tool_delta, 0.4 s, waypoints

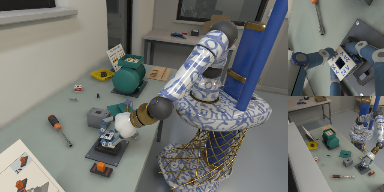R -118 462 500, -74 64 19, 62 76 -19, 27, tips 0 -11 146, 24 12 145, -23 11 145. Base. Camera 536, 3 50 87, 100 -6 0

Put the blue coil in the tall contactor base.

R500508506500500500485t500509495i486491494m515493494 B500499500
